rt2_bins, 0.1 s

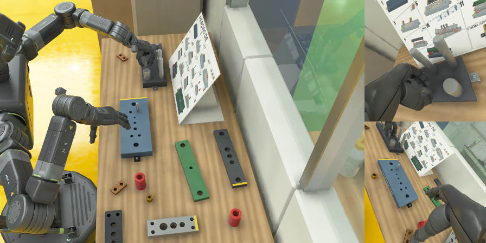R 369 -269 223, 0 1 -100, 91 42 0, 96, tips 15 -12 123, 21 106 124, 4 106 125, -13 107 122, -28 104 102. L 592 245 63, 0 0 -100, -97 -26 0, 18, tips 15 -29 124, 24 -62 126, 6 -61 126, -10 -40 66, -21 -39 59. Base. Camera 384 -1108 1163, 19 65 -74, 97 -26 1

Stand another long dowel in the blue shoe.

0 128 128 128 128 128 128 0 128 128 128 128 128 128 128 128 128 128 128 128 128 128 128 128 128 127 128 128 128 231 128 127 128 128 129 128 128 130 128 128 128 128 128 128 128 128 128 128
